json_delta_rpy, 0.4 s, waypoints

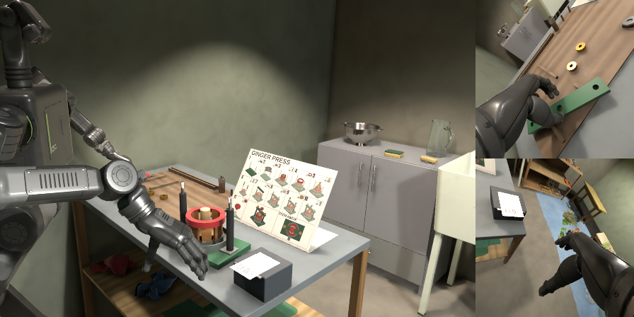R 400 -403 991, 0 0 -100, 99 -17 0, 96, tips 15 -12 123, 21 106 124, 4 106 125, -13 107 122, -28 104 102. L 150 530 866, 0 0 -100, -98 -18 0, 38, tips 15 -20 125, 23 -73 125, 6 -73 125, -10 -40 66, -22 -39 59. Base. Camera 435 -1117 1434, 13 95 -28, 99 -13 1

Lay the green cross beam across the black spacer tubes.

{"right": {"position": {"x": -0.2, "y": -0.2, "z": 0.0}, "thumb": {"thumb_x": -0.1, "thumb_y": 0.0, "thumb_z": 0.0}}, "left": {"position": {"x": -6.1, "y": 7.0, "z": -2.1}, "thumb": {"thumb_x": -0.1, "thumb_y": -0.1, "thumb_z": 0.0}, "index": {"index_x": 0.0, "index_y": 0.1, "index_z": 0.0}, "middle": {"middle_x": 0.0, "middle_y": 0.6, "middle_z": 0.0}, "ring": {"ring_x": 0.0, "ring_y": 0.1, "ring_z": 0.0}, "little": {"little_x": 0.3, "little_y": 0.0, "little_z": -0.3}}, "base": {"forward": 0.0, "left": -0.1, "turn_left": 0.0}}
